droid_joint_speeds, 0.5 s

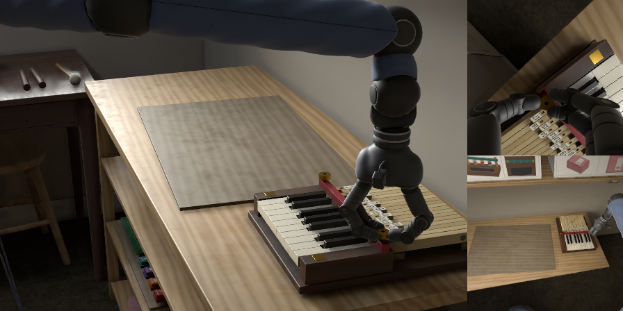R joints 99 57 -115 47 -80 15 -53, 809 -838 77, 0 0 -100, -69 72 1, 11, tips 0 -18 158, 15 15 158, -15 14 158. Torso joints 678. Base. Camera 174 -1884 714, 30 88 -37, 94 -33 -1

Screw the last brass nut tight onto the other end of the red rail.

[-0.10, 0.02, 0.25, -0.03, -0.09, -0.15, 1.81, 1.00, 0.000, 0.000, 0.000, 0.000, 0.000, 0.000, 0.000, 0.000, 0.000, -0.002, 0.000, 0.000, 0.000]
